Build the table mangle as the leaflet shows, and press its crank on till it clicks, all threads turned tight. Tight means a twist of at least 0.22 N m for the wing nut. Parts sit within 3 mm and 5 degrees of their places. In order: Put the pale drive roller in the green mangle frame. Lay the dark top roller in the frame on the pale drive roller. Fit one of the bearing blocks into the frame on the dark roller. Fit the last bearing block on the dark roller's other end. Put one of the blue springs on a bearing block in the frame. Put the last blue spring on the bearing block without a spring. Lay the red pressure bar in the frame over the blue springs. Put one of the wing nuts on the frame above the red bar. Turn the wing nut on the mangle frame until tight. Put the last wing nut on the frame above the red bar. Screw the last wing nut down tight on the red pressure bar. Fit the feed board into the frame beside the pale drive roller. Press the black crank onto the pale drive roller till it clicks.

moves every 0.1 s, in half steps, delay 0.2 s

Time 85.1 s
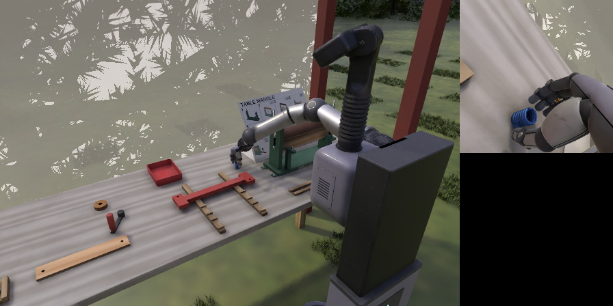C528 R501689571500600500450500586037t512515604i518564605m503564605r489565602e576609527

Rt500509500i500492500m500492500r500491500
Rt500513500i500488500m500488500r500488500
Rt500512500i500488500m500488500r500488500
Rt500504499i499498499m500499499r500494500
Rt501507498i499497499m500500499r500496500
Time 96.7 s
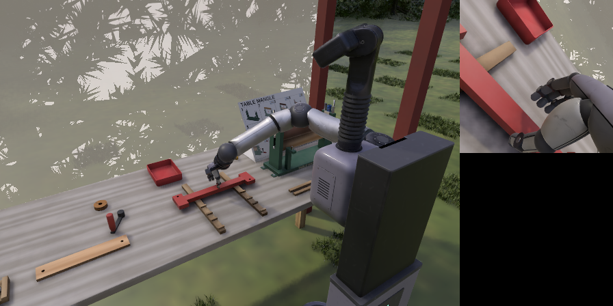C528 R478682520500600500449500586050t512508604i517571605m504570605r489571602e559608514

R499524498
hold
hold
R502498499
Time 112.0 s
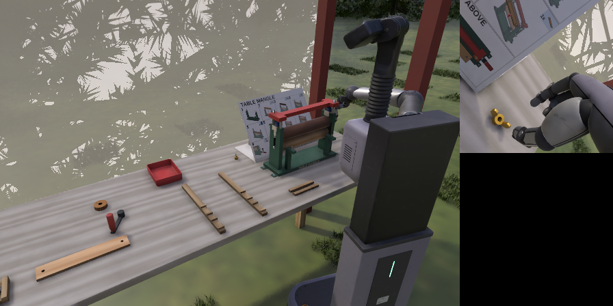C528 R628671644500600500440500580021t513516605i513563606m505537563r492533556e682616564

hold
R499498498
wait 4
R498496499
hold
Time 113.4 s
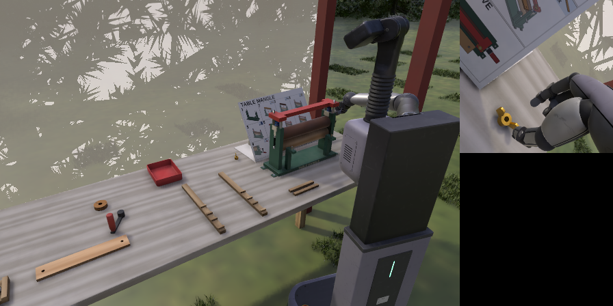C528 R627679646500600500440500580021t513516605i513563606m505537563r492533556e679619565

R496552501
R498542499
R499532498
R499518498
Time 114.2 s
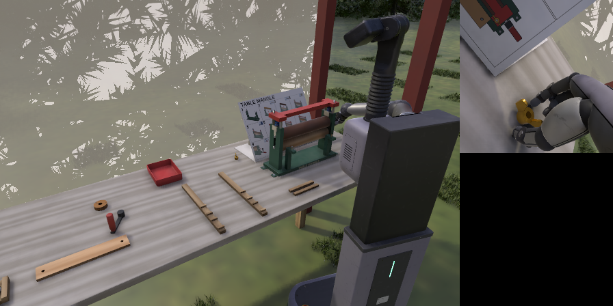C528 R627693648500600500440500580021t513516605i513563606m505537563r492533556e675627567

Ri500494500
Rt500505500i500494500
Rt500505500i500494500
Rt500504500i500494500
Rt500504500i500493500
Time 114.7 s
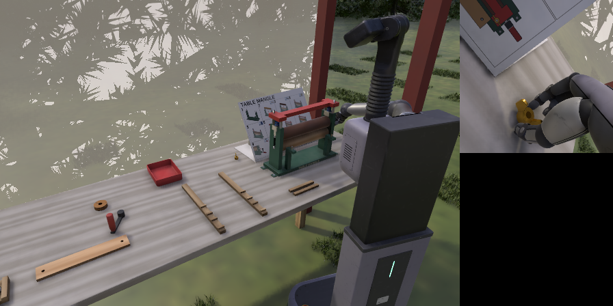C528 R627692648500600500440500580013t513521605i513557606m505537563r492533556e675627567

Rt500504500i501493500
Rt500503499i500496499
Rt500507498i501493497m500500498r500501499
Rt501512496i502489495m500500497r500500497
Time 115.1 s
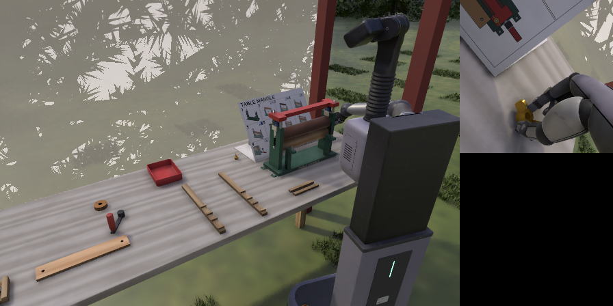C528 R627692648500600500440500580008t513524605i513552607m505537563r492533556e675627567

R498496499t501512496i502489496
R499478498t501513496i502489496m500500497r500500498
R503456495t500510497i501490497m500500497r500500498
R514422485500502500500t500506499i500494499r500500498
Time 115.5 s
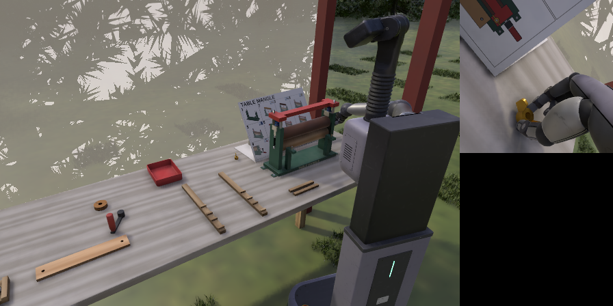C528 R627692648500600500440500580006t513525604i514551605m505537560r492534553e675627567

R521394473t500505499i500495499m500500497r500500498e551450476
R526370461500504500500r500501498e560444469
R525356451500504500500t500506499i501493498e563446460
R519350444500506500500t500507498i501492497
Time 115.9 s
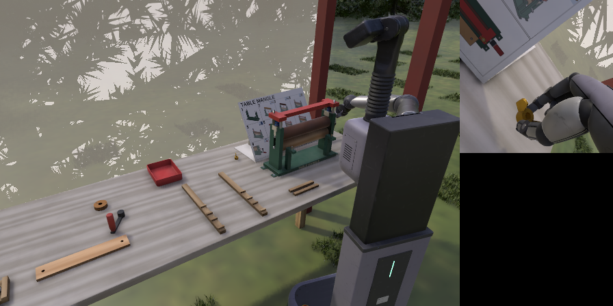C528 R629679645500600500441500581007t513525604i513552606m505537557r492534551e680621565

R510350436498506501500t500509498i501491497m500500499r500501499
R500354429498506501500t501510497i502491497m500501498r500501498
R491358421498506501500t501511497i502490497
R480364414499506498500t501512496i502489496m500501498
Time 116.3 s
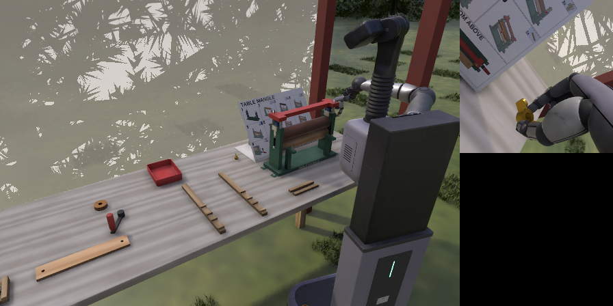C528 R633653636500600500444499583007t513525604i513551605m506537555r491535549e690611558

R470370407499506498500r500501499e517462472
R455382401499506498500
R444396396
R437420402500504500500
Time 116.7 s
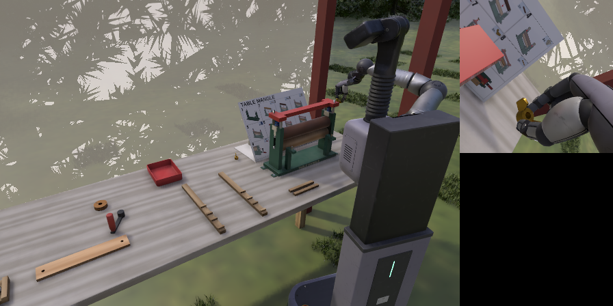C528 R629630621500600500447500585006t513525604i513551605m506538553r491536547e695603551

R441446413
R451480435
R464506457
R479514477498500501500
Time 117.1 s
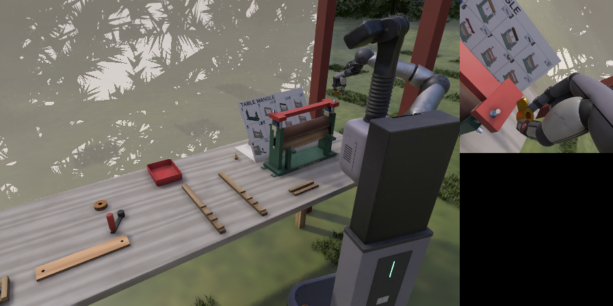C528 R619617604500600501449499586006t513526604i513551605m506538553r491537547e694596549

Rt500508498i501492497
Rt500505499i501495499m500499501r500499501
Rm500499502
Rr500499502
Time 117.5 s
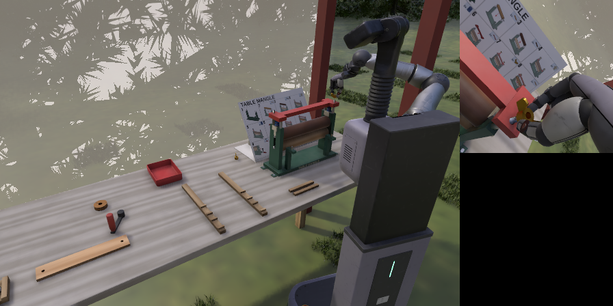C528 R616618600500600500449500586007t513525604i513552605m506538553r491536547e694595549

Rt500505499m500500502
hold
R498500499
hold
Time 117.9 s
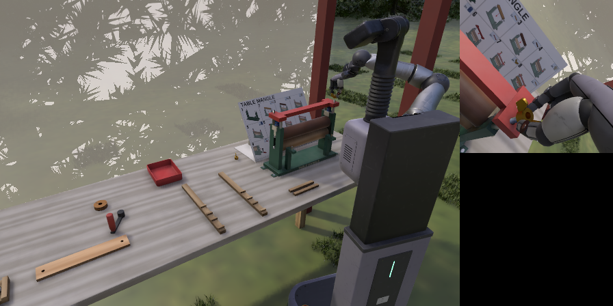C528 R616618600500600500449500586007t513525604i514552606m506537555r491535549e694595549

hold
R498502499
R500506500502500501500
R500510500503500503500
R500512500
R500512500
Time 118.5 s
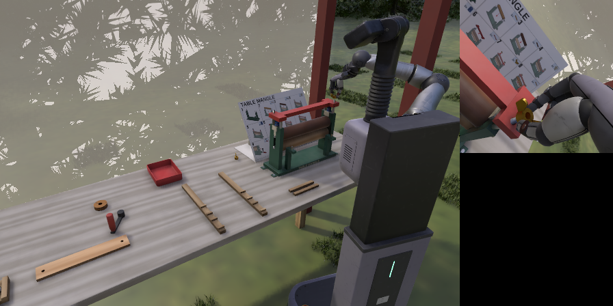C528 R616619600500600500449499586007t513525604i514552606m506537556r491535549e694595549

R498514501501500502500
R498514499
R499514498
R499510498
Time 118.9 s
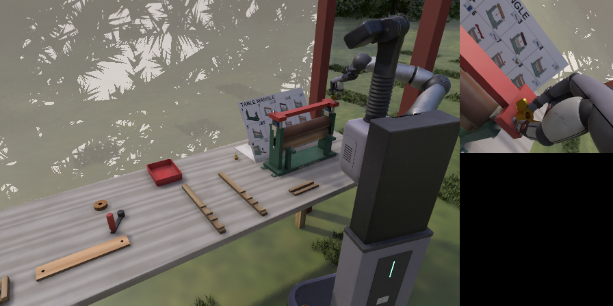C528 R616622601498600501449498586007t513525604i514551606m506537556r491535549e695597549

hold
R498502501
R498502501t501507498i500493498
Rt501508498i500492498
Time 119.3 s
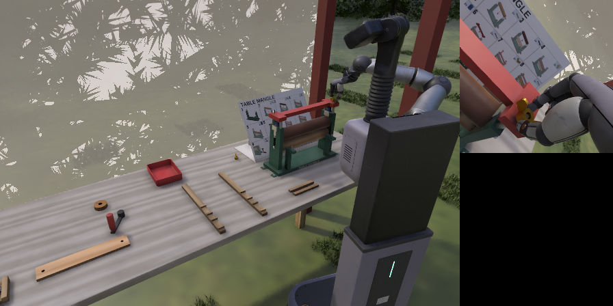C528 R616623601497600502449497586007t513525604i513551606m506537556r491535549e696597549

Rt501510497i501491497m500500499r500500499
Rt501505499i501496499
Rt500499500i501500500m500500501r500500501
Rt500498500i500502500m500500501r500500501
Rt500497500i500503500
Rt500497500i499504500
Rt500493500i500509500m500500501r500499501
Rt500485500i500516500m500500502r500499503
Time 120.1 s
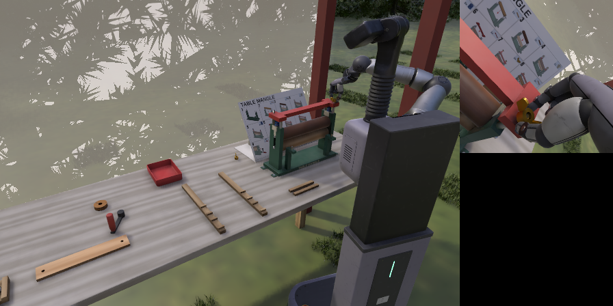C528 R616623601497600501449497586011t513522604i514553606m506537556r491535549e696597549

Rt500478500i500522500r500499504
Rt500484500m500500504r500499504
Rm500499504
Rm500499504r500500502
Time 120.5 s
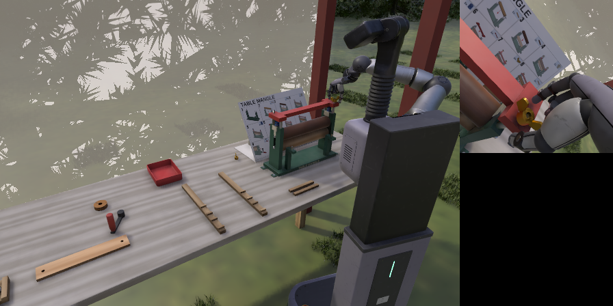C528 R616623601497600502449497586038t513505605i513573606m506537558r492534553e696597549

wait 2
R499498496
hold
R500498494
R502496493e502508501
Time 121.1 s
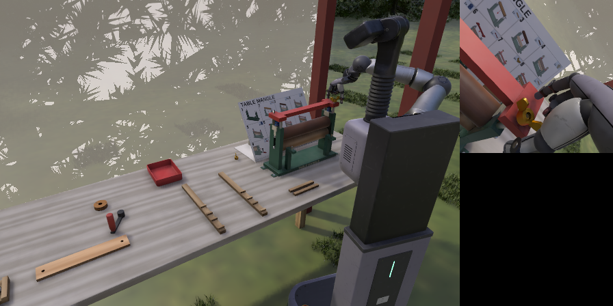C528 R616623601497600502449497586045t513499605i513578606m506536562r492534555e696597549

R502496491
R502496491
R502496491
R503496489
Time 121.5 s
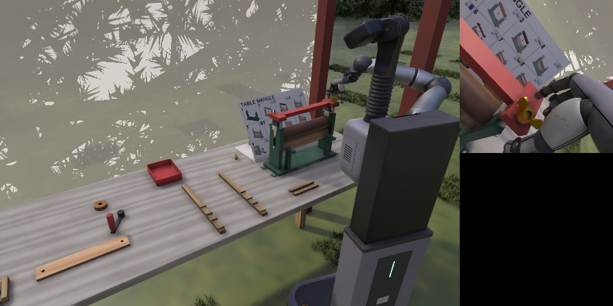C528 R616623600497600502449497586045t513499605i513578606m506536562r492534555e696598548

R503496489
R503496489
R503496489
R503496491
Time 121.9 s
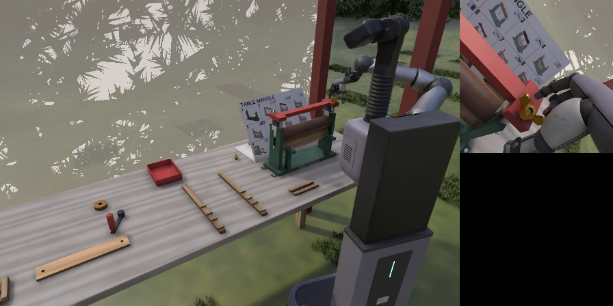C528 R617622598497600502449497586045t513499605i513578606m506536562r492534555e697598548

R502494491
R502496493
hold
hold
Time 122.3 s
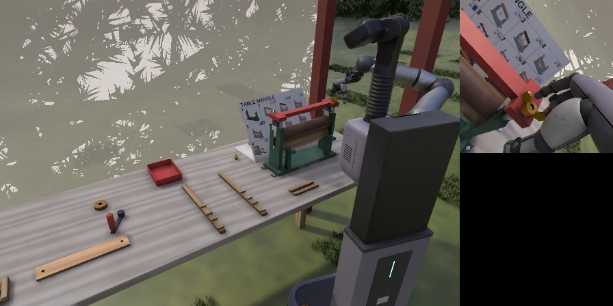C528 R618622597497600502449497586045t513499605i513578606m506536562r492534555e698599547

R498498499
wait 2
R513498502
R528496504
R538496495
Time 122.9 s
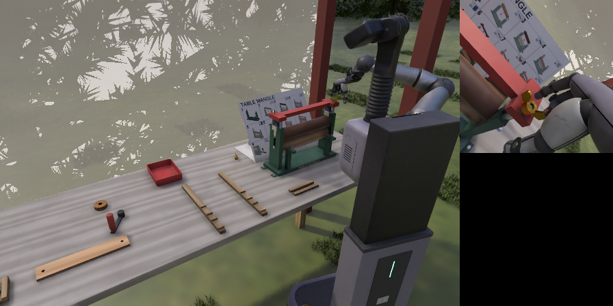C528 R618622596497600502449497586045t513499605i513578606m506536562r492534555e698598547

R537498483
R526500469
R515500460
R497498457
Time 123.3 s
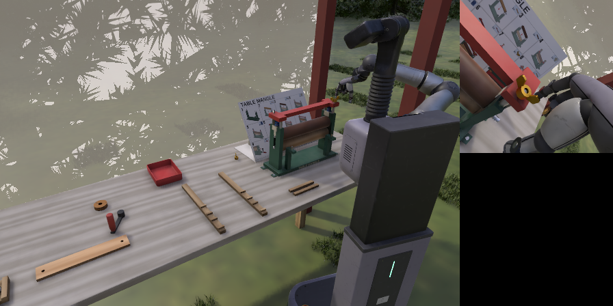C528 R625621595497600502449497586045t513499605i513578606m506536562r492534555e702601544

R485498458i500497500
R469498467i500496500
R460498479i500496500
R455500495i501497500
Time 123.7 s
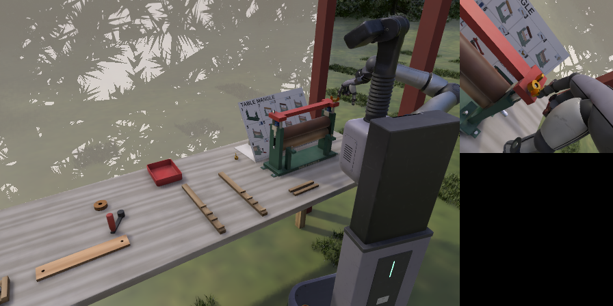C528 R625621589497600502449497586046t513499605i512581605m506536562r492534555e704602541

R455500511
R464500526500500500500i502500501
R477500536
R494500542i501503500
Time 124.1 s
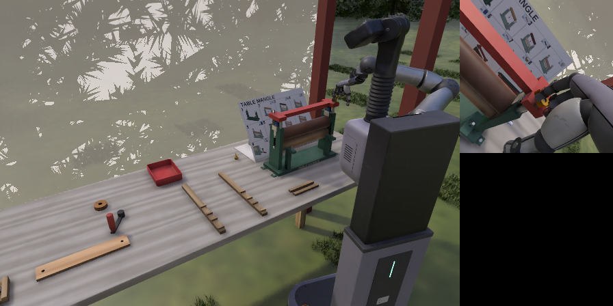C528 R618621588498600502449497586043t513499605i512575605m506536562r492534555e701598544

R510500541i501505500
R525500534i500507499e508516500
R536500523i499507499e517522493
R542500506i498506499
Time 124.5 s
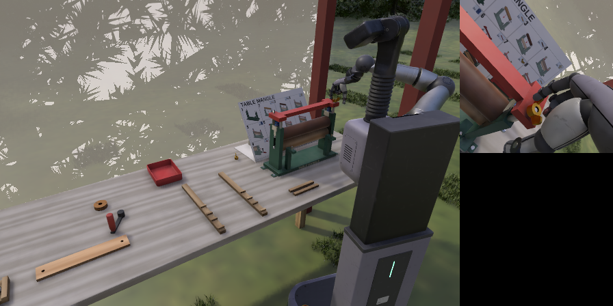C528 R618621595497600501449497586044t513500605i515576606m506536562r492534555e698598546

R541500490
R532500474i498501499
R520498463i498498500
R506498457
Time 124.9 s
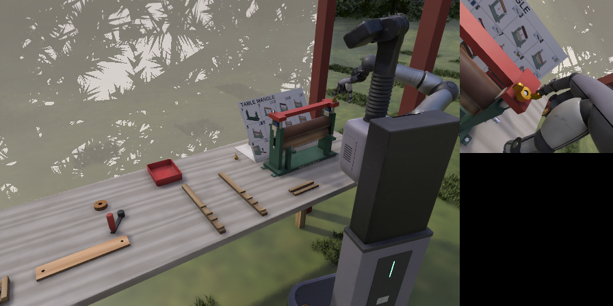C528 R624622596497600502449497586047t513500605i514583605m506536562r492534555e701601544

R491498457i499495501
R474498464i500494501
R463498474i501493501
R457500488i502493501
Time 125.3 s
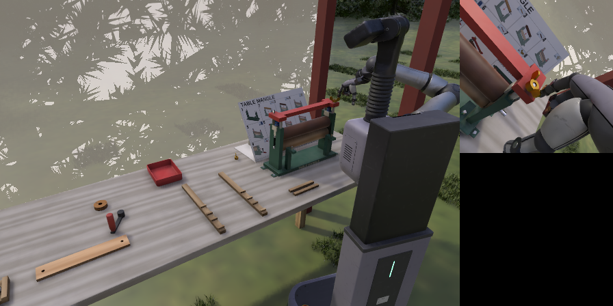C528 R625622589497600502449497586048t513500605i511584604m506536562r492534555e704602541

R454500501i502494501
R460500518
R470500532i502500501
R487500541i502503500
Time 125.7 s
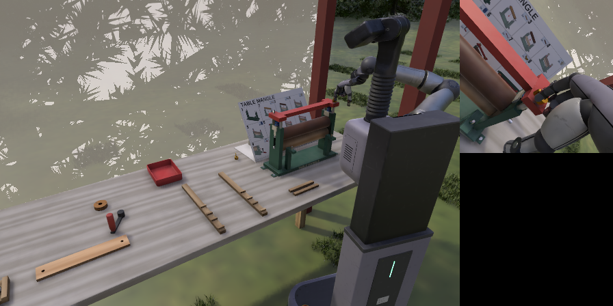C528 R619622588498600502450497586043t513500605i511574605m506536562r492534555e701599543

R503500543i502505500
R517500537i501507499
R530500529i500508499
R539500513i499508499
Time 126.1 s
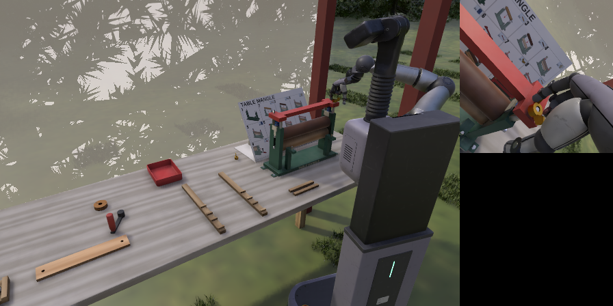C528 R617622594498600501449497586042t513500605i514573606m506536562r492534555e698597546

R543500497i498506499
R535500479
R526500467i498500500
R511498459i498497500
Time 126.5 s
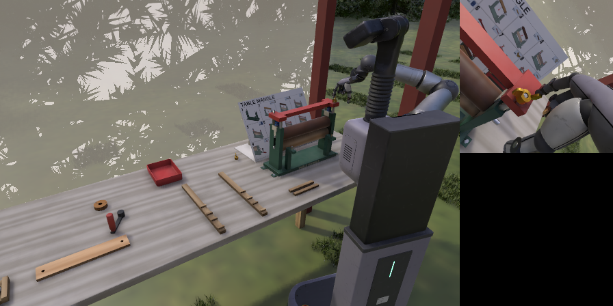C528 R623622596497600502449497586047t513500605i514583605m506536562r492534555e701600544

R497498457i498495501
R482498460i499494501
R469500466i500493501e490494509
R459500481i501493501e482488518
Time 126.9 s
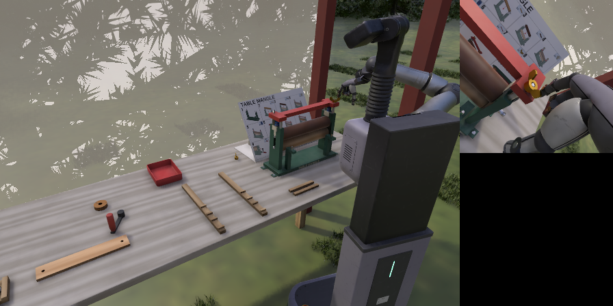C528 R625622590497600502449497586048t513500605i511584604m506536562r492534555e704602541

R455500495i502494501e474484525
R456498513i502496501
R464500527i502499501
R480500537i502502500
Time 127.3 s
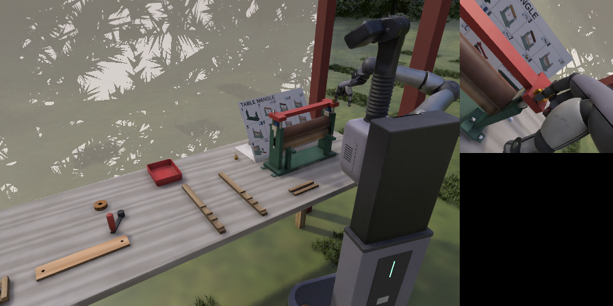C528 R618622588498600502450497586043t513499605i511574605m506536562r492534555e700599544

R496500543i502504500
R512500540i501506500
R524500532i500508499
R535500519i499508499
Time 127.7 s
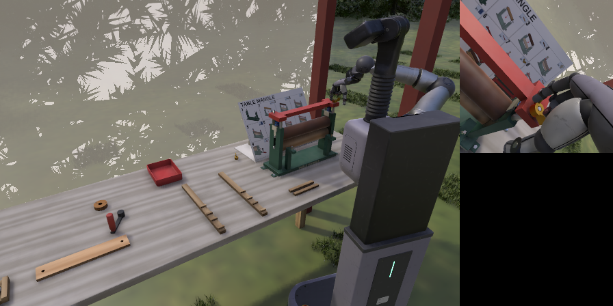C528 R616622593497600502449497586042t513500605i514572606m506536562r492534555e698598547

R541500504
R540500488i498504499
R534500473i498501499
R520498463i498498500
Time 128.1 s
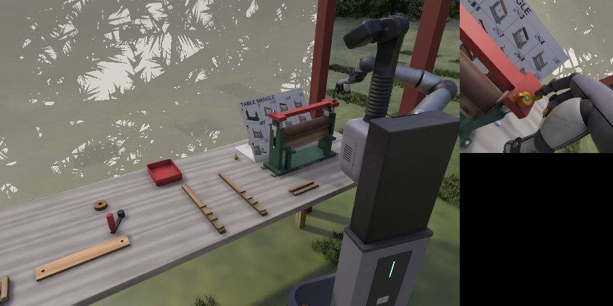C528 R622622597497600502449497586047t513500605i514582605m506536562r492534555e700600545

R504498457i498496500
R487498458i499494501
R472498462i500494501
R461498474i501493501
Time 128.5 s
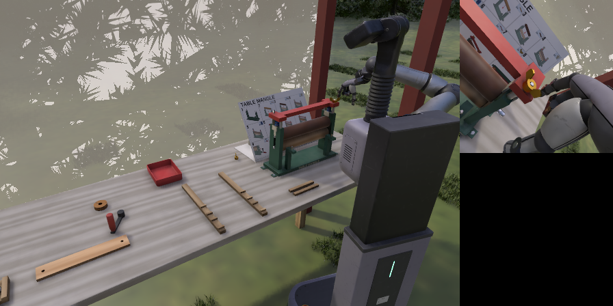C528 R626622591497600502449497586048t513500605i511584604m506536562r492534555e704602541

R455500489
R456500505i502495501
R460500520e471486528
R472500533i502501501e476496526
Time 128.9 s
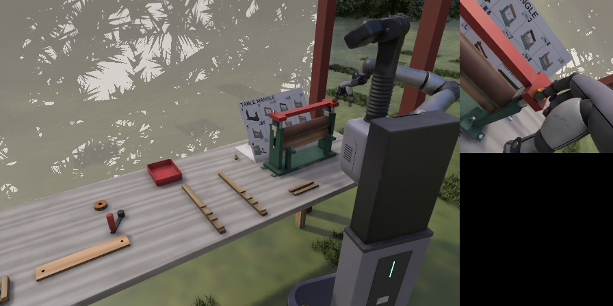C528 R620622587498600502450497586044t513500605i511576605m506536562r492534555e702600542

R487500541i502503500e483500520
R506500542i502505500
R519500536i501507500
R532500524i500508499
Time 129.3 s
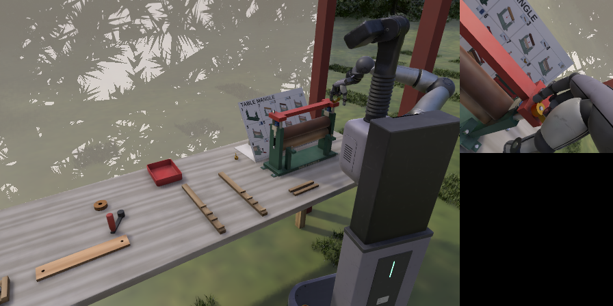C528 R616622594498600501449497586042t513500605i514572606m506536562r492534555e698598547

R538500509i499507499
R538500493
R532500480i498502499
R520500482
